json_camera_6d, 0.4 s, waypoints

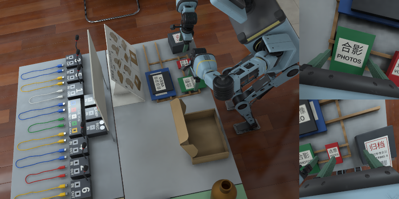R 201 -332 2019, -10 57 82, -18 -82 55, 85. L 253 -106 1963, -7 67 74, -21 -73 65, 110. Base. Camera 2407, -10 -55 -83
{"right": {"position": [0.201, -0.332, 2.019], "rotation": [-0.978, 0.093, -0.187, -0.182, -0.818, 0.545], "gripper": 0.085}, "left": {"position": [0.253, -0.106, 1.963], "rotation": [-0.975, 0.110, -0.192, -0.210, -0.732, 0.648], "gripper": 0.110}, "base": [0.000, 0.000, 0.000]}

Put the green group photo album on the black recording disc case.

{"right": {"position": [0.201, -0.331, 2.019], "rotation": [-0.978, 0.094, -0.187, -0.182, -0.818, 0.545], "gripper": 0.085}, "left": {"position": [0.253, -0.100, 1.966], "rotation": [-0.974, 0.109, -0.198, -0.203, -0.805, 0.558], "gripper": 0.088}, "base": [0.000, 0.000, 0.000]}
